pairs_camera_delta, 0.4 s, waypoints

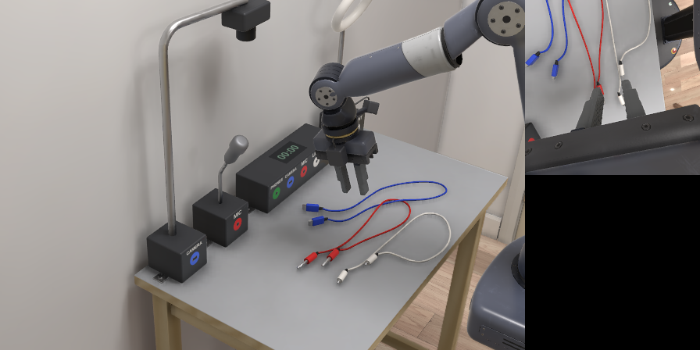R 181 23 1509, 25 82 51, 82 10 -57, 29. Base. Camera 996, 2 -84 -54

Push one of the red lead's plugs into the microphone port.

position x=-61 y=+77 z=+23 rotation rx=-14.0 ry=-6.4 rz=+25.2
